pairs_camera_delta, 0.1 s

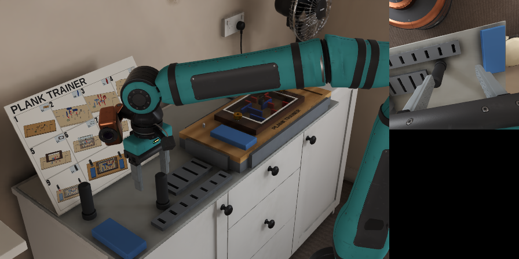R -99 109 1103, 3 86 51, -65 41 -64, 74. Camera 792, -3 -86 -50

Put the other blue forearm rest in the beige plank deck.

position x=-41 y=+31 z=-41 rotation rx=-0.6 ry=+0.0 rz=+0.3
